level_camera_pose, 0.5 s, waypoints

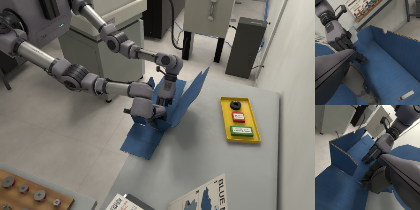R -4 850 722, 12 99 -5, 39 0 92, 2, tips 15 35 124, 21 51 125, 5 52 125, -11 53 122, -29 53 110. L 35 880 870, 0 100 -3, 38 3 92, 96, tips 15 12 122, 26 -105 124, 5 -106 125, -11 -40 66, -27 -38 60. Base. Camera 1695, 1 71 70, 100 -1 0
R499713430512599495539500592002t500500500i500500500m500500500r500500500l500500500 L509720468500600497538503592096t500500500i500500500m500500500r500500500l500500500 B500500500

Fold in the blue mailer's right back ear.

R499713430512599495540500592000t503529487i499486492m500494496r500495498l500496499 L508723468500600499537501593089t501495501m500508502r500501500
